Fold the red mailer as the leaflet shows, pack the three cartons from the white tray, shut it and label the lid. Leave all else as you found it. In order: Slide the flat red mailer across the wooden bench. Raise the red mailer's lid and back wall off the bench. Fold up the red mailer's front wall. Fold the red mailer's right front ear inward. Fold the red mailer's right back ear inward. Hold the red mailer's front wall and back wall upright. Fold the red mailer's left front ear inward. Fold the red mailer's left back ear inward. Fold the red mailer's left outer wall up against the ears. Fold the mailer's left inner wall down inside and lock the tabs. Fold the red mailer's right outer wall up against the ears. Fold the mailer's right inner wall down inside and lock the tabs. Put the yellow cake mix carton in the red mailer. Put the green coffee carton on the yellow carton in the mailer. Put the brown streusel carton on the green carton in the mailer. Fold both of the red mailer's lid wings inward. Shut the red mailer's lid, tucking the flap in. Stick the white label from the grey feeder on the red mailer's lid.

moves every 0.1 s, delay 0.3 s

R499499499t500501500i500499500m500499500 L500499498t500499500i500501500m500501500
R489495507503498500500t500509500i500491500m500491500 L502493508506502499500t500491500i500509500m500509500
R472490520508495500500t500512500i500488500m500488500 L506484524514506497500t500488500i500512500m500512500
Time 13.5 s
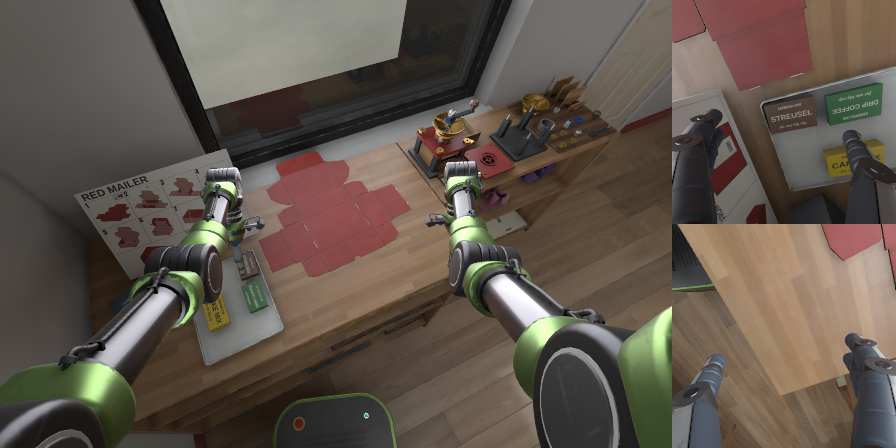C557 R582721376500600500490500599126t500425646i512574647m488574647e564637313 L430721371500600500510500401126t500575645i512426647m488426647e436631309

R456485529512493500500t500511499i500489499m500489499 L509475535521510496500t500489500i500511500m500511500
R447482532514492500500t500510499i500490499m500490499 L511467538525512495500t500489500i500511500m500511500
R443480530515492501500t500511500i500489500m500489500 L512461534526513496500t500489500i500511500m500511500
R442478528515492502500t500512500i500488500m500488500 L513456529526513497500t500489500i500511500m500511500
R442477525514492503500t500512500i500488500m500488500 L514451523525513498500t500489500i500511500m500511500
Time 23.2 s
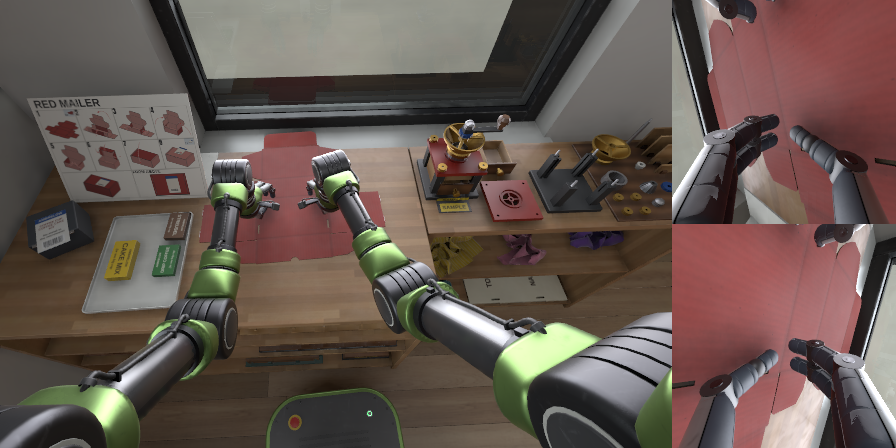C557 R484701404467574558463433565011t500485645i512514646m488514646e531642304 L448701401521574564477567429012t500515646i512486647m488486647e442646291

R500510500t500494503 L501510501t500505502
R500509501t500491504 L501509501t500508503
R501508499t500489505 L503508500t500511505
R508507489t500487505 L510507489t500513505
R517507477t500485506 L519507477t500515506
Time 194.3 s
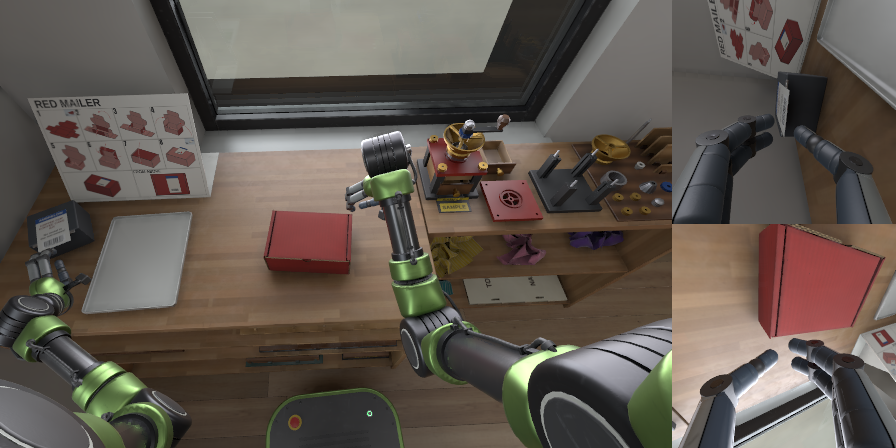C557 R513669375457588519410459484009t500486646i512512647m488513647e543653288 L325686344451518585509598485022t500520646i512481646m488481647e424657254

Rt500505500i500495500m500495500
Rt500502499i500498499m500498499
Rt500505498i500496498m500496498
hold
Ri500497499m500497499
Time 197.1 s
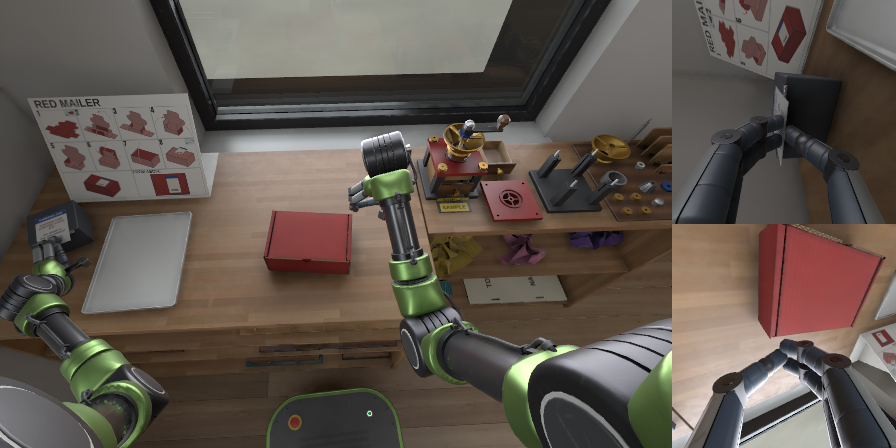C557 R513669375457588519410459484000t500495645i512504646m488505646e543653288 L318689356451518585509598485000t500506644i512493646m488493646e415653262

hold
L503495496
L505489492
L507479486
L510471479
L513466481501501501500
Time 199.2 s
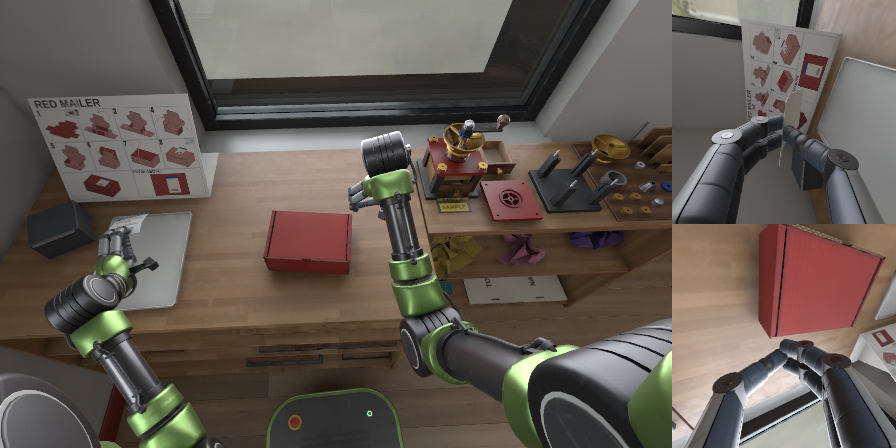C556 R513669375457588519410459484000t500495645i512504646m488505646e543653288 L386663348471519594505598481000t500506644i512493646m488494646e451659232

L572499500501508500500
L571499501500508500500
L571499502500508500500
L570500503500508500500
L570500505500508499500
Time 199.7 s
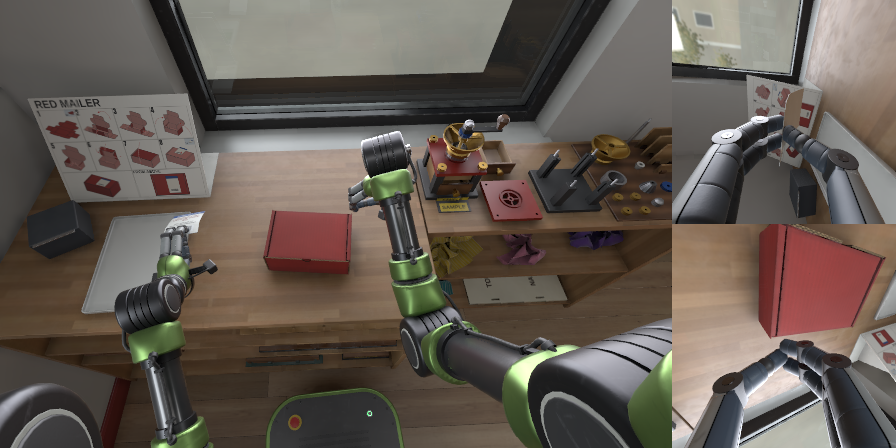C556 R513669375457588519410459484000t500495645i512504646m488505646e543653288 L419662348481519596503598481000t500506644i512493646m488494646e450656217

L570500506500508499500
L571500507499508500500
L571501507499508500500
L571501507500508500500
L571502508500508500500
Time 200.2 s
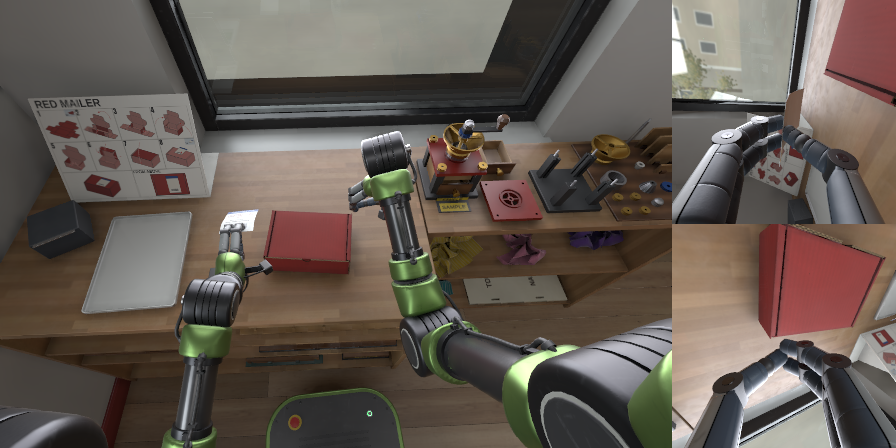C556 R513669375457588519410459484000t500495645i512504646m488505646e543653288 L450662351492520598501598480000t500506644i512493646m488494646e438656218

L572502508500508500500
L568502508499508499500
L547501505
L524500503
hold
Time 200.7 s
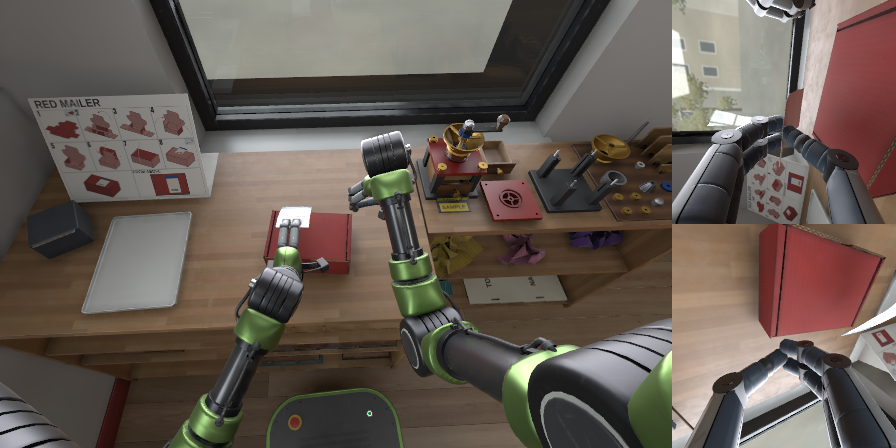C556 R513669375457588519410459484000t500495645i512504646m488505646e543653288 L483663355504521598499598480000t500506644i512493646m488494646e437659232

L501499499500501500500
hold
hold
hold
hold
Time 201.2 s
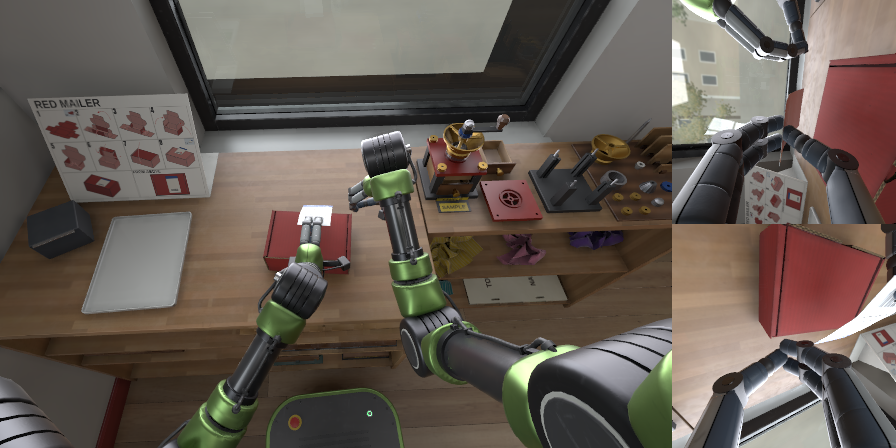C556 R513669375457588519410459484000t500495645i512504646m488505646e543653288 L487663355505521598499598479000t500506644i512493646m488494646e439659236

Lt500490495m500513494
hold
hold
hold
hold
hold
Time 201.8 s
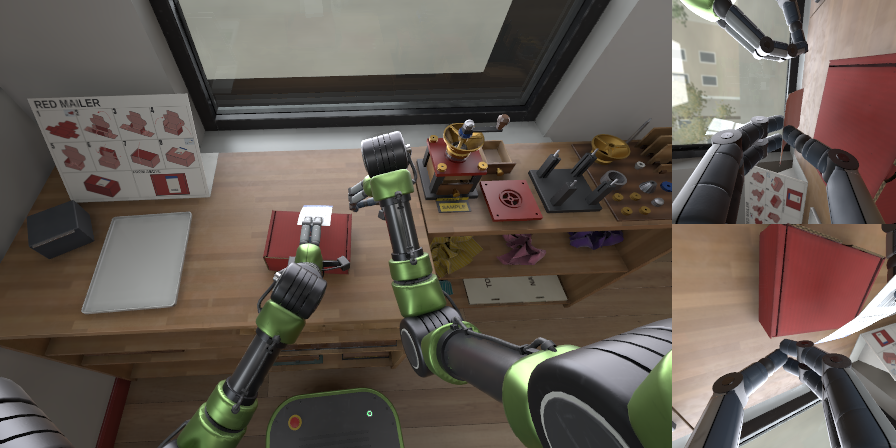C556 R513669375457588519410459484000t500495645i512504646m488505646e543653288 L487663355506521598499598479000t500506644i512493646m488494646e438659235

hold
hold
hold
hold
hold
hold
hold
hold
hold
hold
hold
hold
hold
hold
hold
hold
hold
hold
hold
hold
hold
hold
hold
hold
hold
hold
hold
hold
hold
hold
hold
Lm500513493
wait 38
Lt500490496m500514493
hold
hold
hold
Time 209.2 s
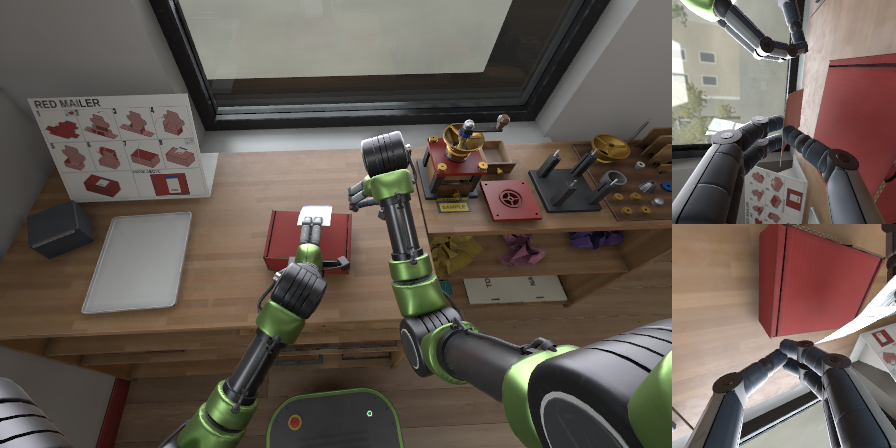C556 R513669375457588519410459484000t500495645i512504646m488505646e543653288 L487663355506521598499598479000t500506644i512493646m488494645e438659235

hold
hold
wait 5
R490501498502500501500 L500515496t500487494i500513494m500515492
R479503497503501501500 L500528494t500481489i500518491m500520488
R472504495503502502500 L500531494t500480488i500519490m500521488
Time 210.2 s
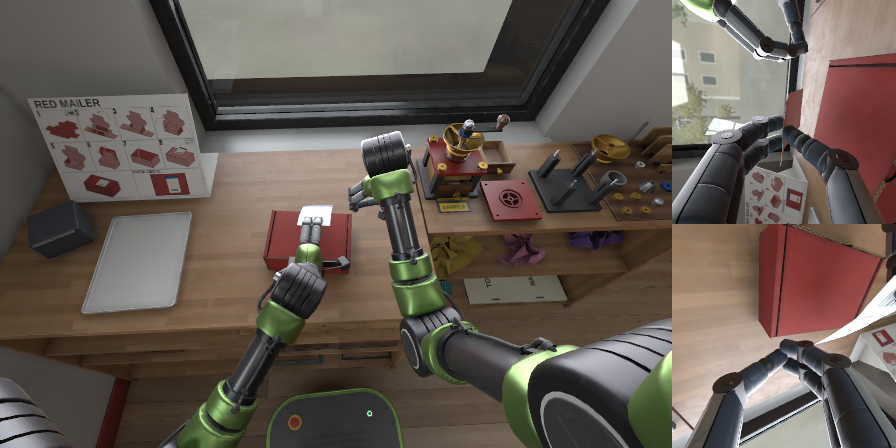C556 R513669375457588519410459484000t500495645i512504646m488505646e543653288 L487663355506521598499598479000t500506644i512493646m488495645e438659235

R470504495500503502500 L500523497
R470504496498504503500 L500518498498501500500t500480489
R469505497497504503500 L500517497493501501500
R466512498495504502500 L500515495483500501500
R463520499493503501500 L500513494476500501500
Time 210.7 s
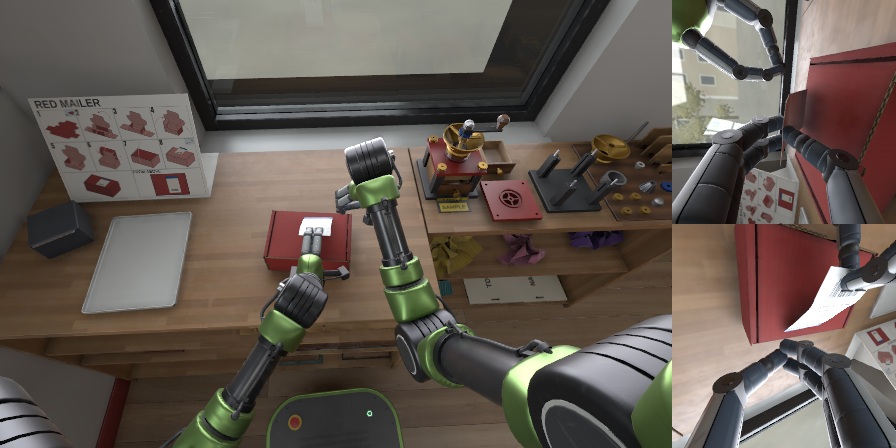C556 R501671374455587522411457487000t500495645i512504646m488505646e540653287 L487674354506522597499598478000t500506644i512494646m488495645e437659233

R468524499492502500500 L501508495480500501500
R478524499491502500500
R488522498492502499500
R496520498493502499500
R499518498494502498500
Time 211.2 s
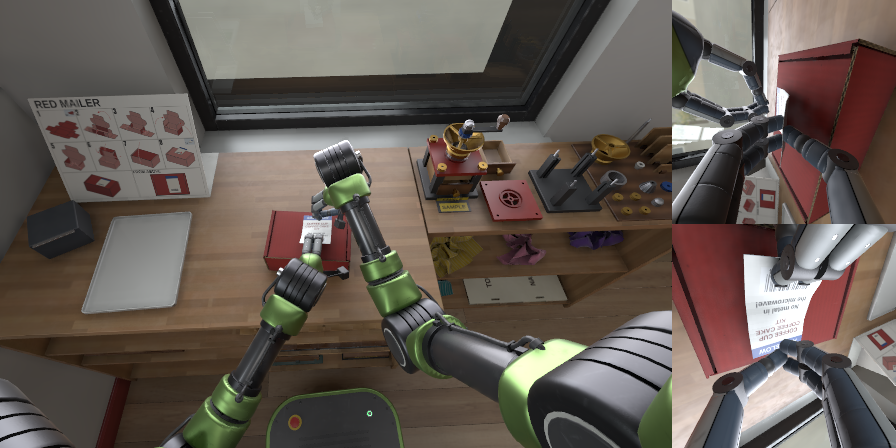C557 R488679373455588515411455495000t500495645i512504646m488505646e534650291 L487679352505544589497590456000t500506644i512494646m488495645e441660238

R500516499494502498500 L500498499t500485492i500515493m500516491
R500514499t500509496i500490496m500491496 L500496498t500495498i500505498m500506498
Rt500516490i500482491m500483491 L500494497t500501500i500499500m500499500
Rt500520487i500478489m500479489 Lt500502500i500498500m500498500
Lt500502499i500496500m500497500
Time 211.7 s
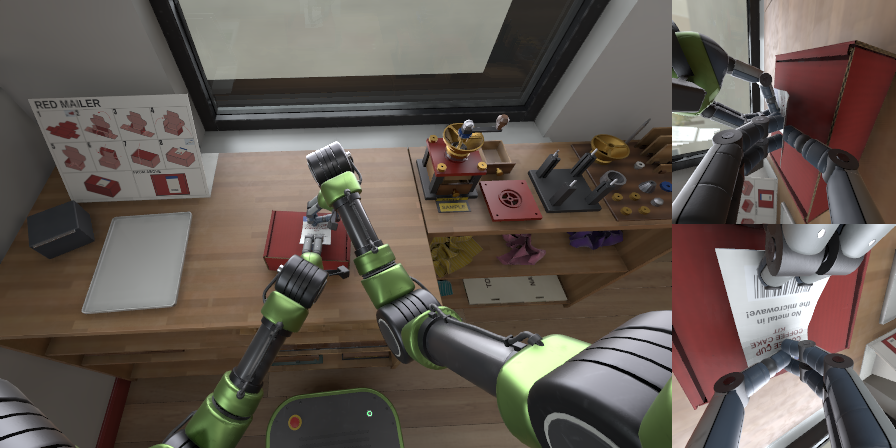C556 R487685374456590508410456501000t500499643i512506646m488506646e532648295 L487679353505545589497589455000t500506644i512494646m488494645e441660240

Lt500502499i500495500m500495500
Rt500517489m500482491 Lt500510499i500488500m500488500
Lt500512500m500488501
Lt500512500i500492501
Lt500508500i500496501m500495501
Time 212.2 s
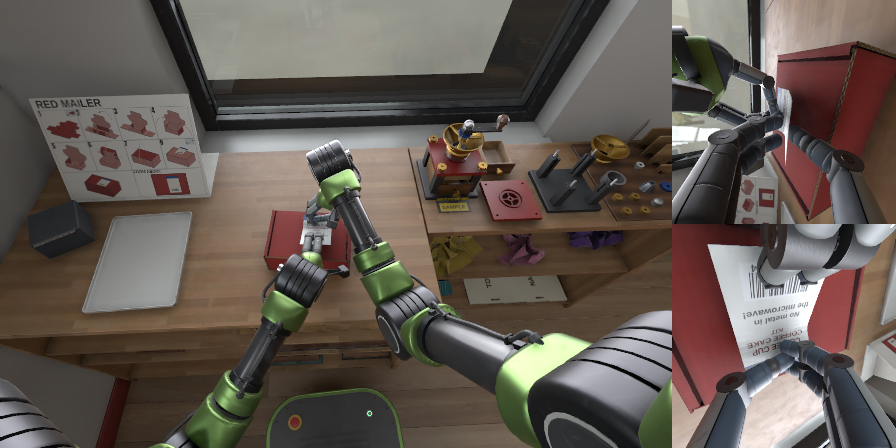C556 R487685374456590507410456502000t500503641i512504645m488503645e533648295 L487678352505545589497589455009t500515645i512488646m488489645e441660240

Rt500514491i500482492m500483492
Rt500508495i500487495m500488495
Rt500502499i500492498m500493498 Lt500499499i500499500
Rt500497501i500497500m500498500 Lt500498499
Rt500495502i500499501m500501501 Lt500497500
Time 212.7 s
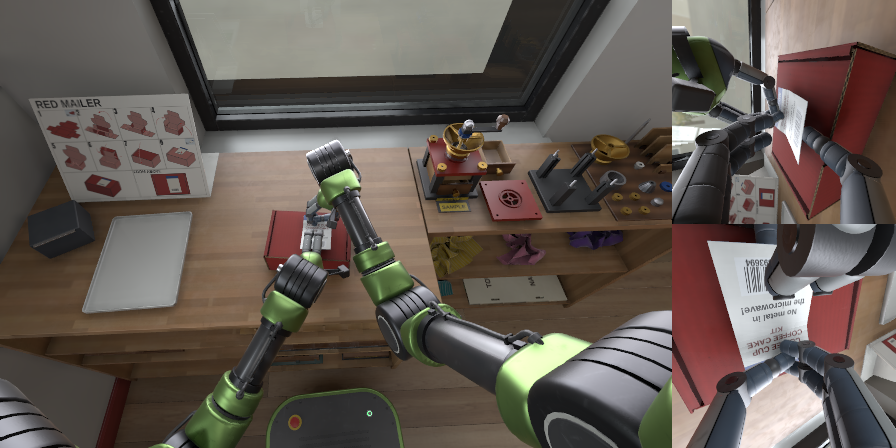C556 R487685374456590507410456502000t500502641i512504645m488504645e533648296 L487678352505545589497589455031t500528645i512480647m488480647e441660240

Lt500497500
Rt500501500i500495499m500497499 Lt500496500
Rt500510494i500487495m500489495
Rt500518488i500480491m500482491 Lt500497500
Rt500518488i500480490m500481490
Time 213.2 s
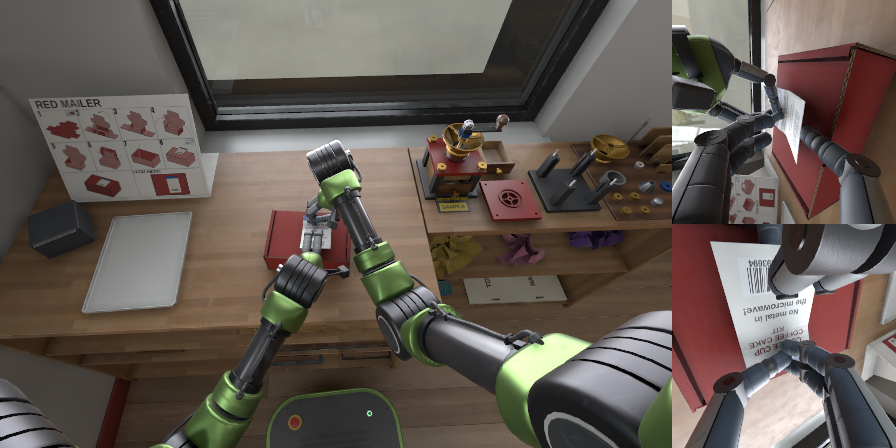C556 R487685374456590508410456502000t500500642i512505645m488505645e533648296 L487678352505545589497589455027t500524645i512479647m488479647e441660240

Rt500516490i500480491m500482491 L500500499
Ri500480491m500482491 L500500498
L500500497
L500499495
L500499493
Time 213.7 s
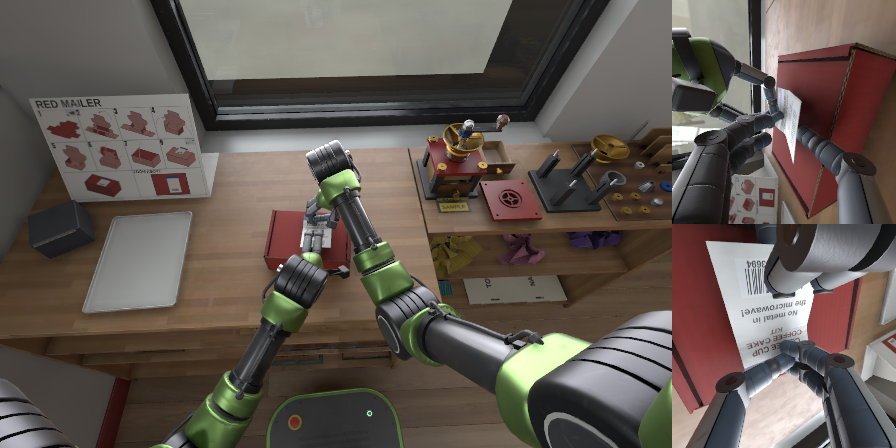C556 R487685374456590507410456502000t500503640i512504644m488503644e533648296 L487678352505545589497589455026t500522646i512479647m488479647e441660239

Rt500510494i500485494m500486494 L499498490
Rt500505498i500489497m500491497 L499498486
Rt500499501i500494500m500496500 L499496478
Rt500493503i500499501m500501501 L499495474
Ri500499501 L499497482
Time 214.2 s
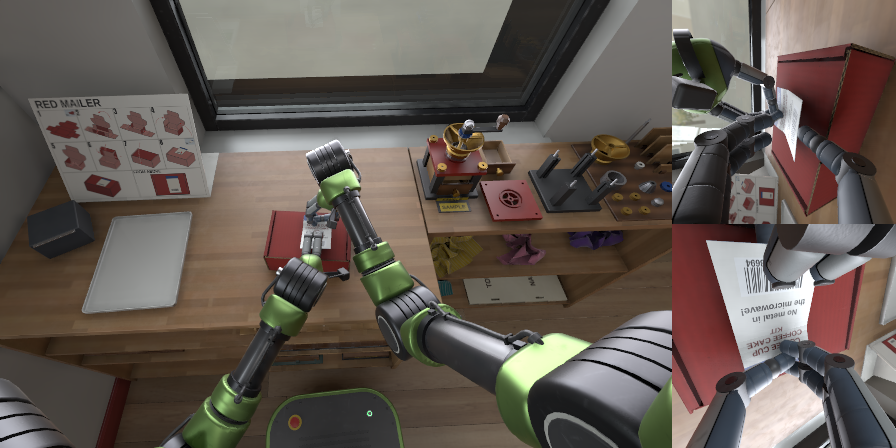C556 R487685374456590507410456502000t500503641i512504645m488504645e533648295 L487678349505545589497589455027t500523646i512479647m488479647e440659237

hold
Lt500501500
Rt500505497i500491497m500493497
Rt500514491i500484493m500486493
Rt500518488i500480490m500482490
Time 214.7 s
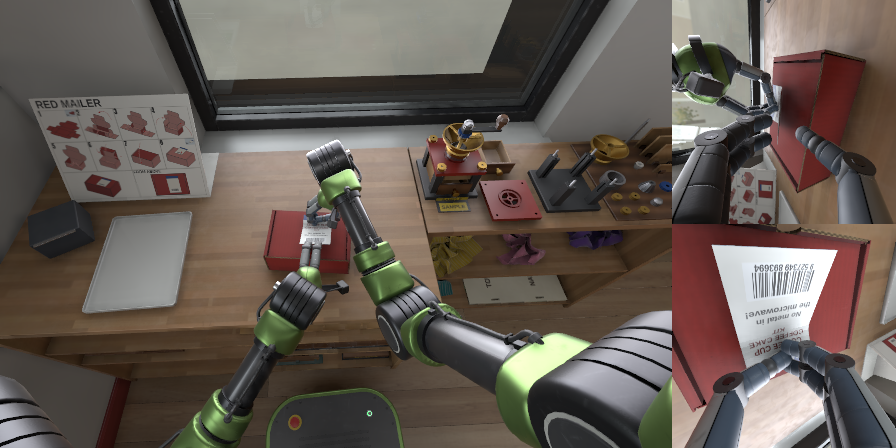C556 R487685374456590508410456502000t500499642i512505645m488505646e533648296 L486676343505545589497589455025t500522645i512479647m488479647e436659233

Rt500516490i500480491m500482491
L500501501
L500502501
Rt500515491m500482491
hold
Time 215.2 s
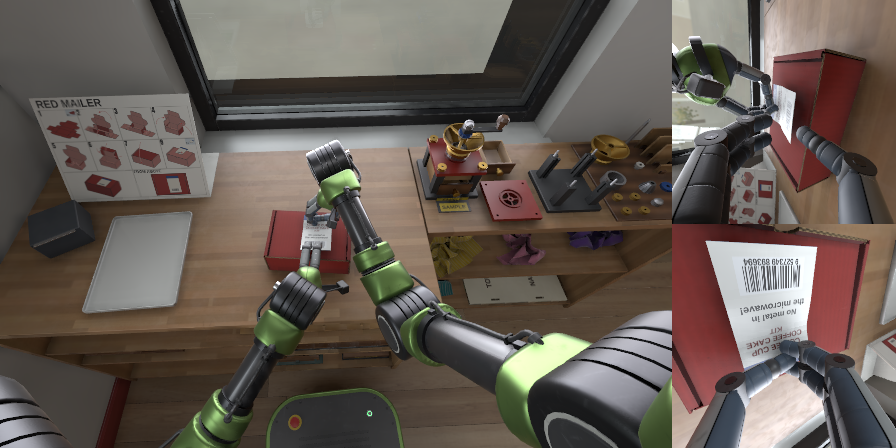C556 R487685374456590508410456502000t500504639i512504644m488503644e533648296 L486676343505545589497589455026t500523645i512479647m488479647e436659233

Rt500510494i500485494m500487494
Rt500504498i500490497m500491497
Rt500498501i500495500m500496500
Rt500493504i500499502m500501502
Rt500493503m500501501
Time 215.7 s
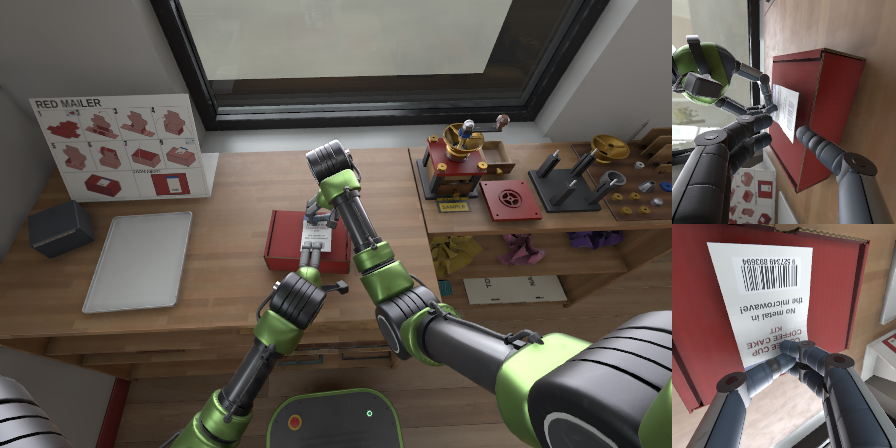C556 R487685374456590508410456502000t500503640i512504644m488503645e533648296 L486677343505545589497589455026t500523645i512479647m488479647e436659233

Ri500499501
hold
L499500500t500502500i500497500m500497500
R500506498501499499500m500501501 L490499494t500511500i500489500m500488500
R499499498503499500500i500499501 L478497487t500511500i500488500m500488500
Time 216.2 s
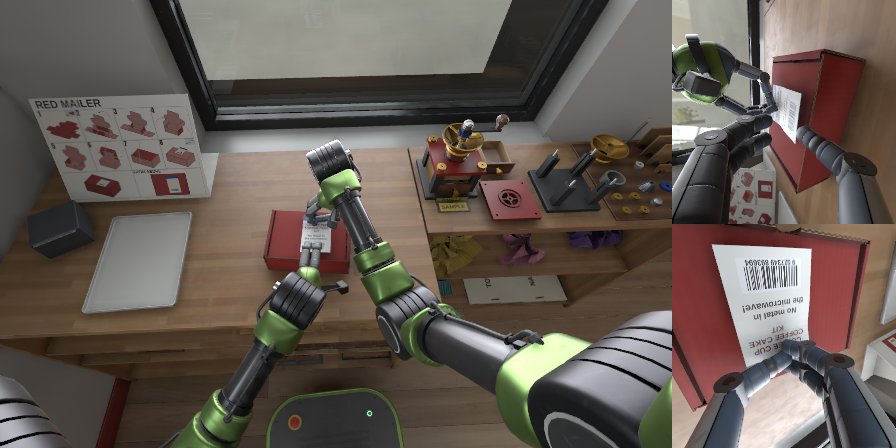C556 R487685374456590508410456502000t500500642i512505645m488505646e533648296 L486677343505545589497589455026t500523645i512479647m488479647e436659233

R499493496505498501500t500495502 L468496482i500491500
R499488493507498501500 L463494481
R499487484508498502500m500502500 L461494484
R499491475507498502500t500496501i500501500 L459493488500500500500t500502500i500498500m500498500
R499499473t500496501 L457493494497503501500t500505500i500495500m500495500
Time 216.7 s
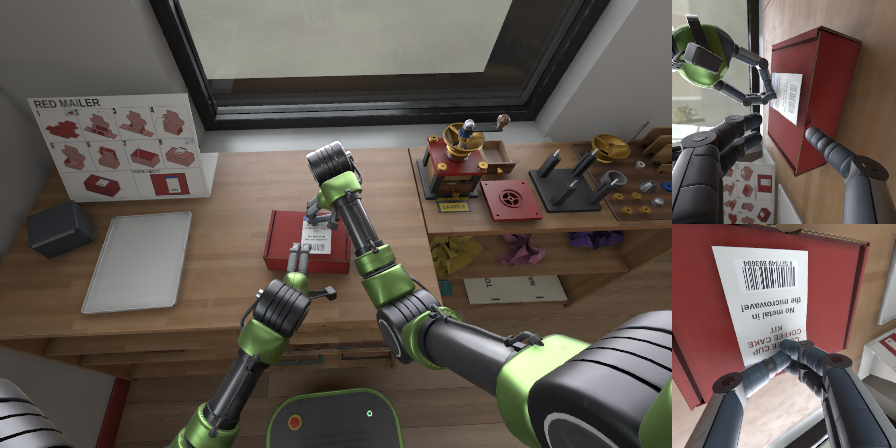C557 R487683373455589511411455498000t500498642i512504646m488504646e534649292 L477676337506545589497589455049t500534645i512467647m488467647e432657223

R500507478501499501500 L456493499494506502500t500505500
R500513487498501500500 L453493502491509502500
R500516494496501499500 L451493503490510502500
R500513498496501499500 L449492503490511502500
Rt500501500i500498499m500498499 L448491503490511502500
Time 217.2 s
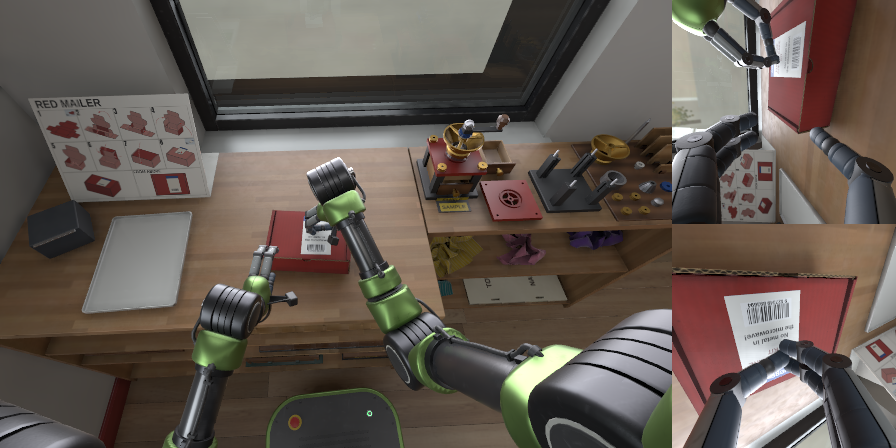C556 R486683364453587515412454495000t500496642i512504646m488506646e536653284 L458673336511551586493586450058t500538645i512463647m488463647e438656216

R500502499500500500500t500510495i500490496m500489495 L461493502493508501500
R500495498503499500500t500518490i500482492m500482491 L478496501496504501500
R500489493505499501500t500520488i500480490m500481490
R501486487506498502500t500518489
R500488479506498503500t500517490
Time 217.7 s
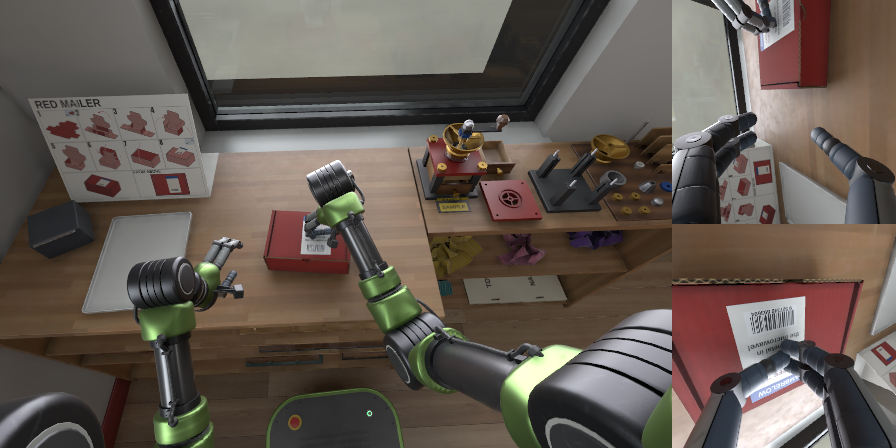C556 R486684364454588513411454496000t500500641i512503645m488503645e536653284 L439670336521561577484579441059t500539645i512462647m488463647e446658227

R500495473
R500503475
R499509481499500500500t500517490i500483491m500483491
R500513490497501500500t500513493i500486493m500487493
R500514495496501499500t500507496i500491496m500492496
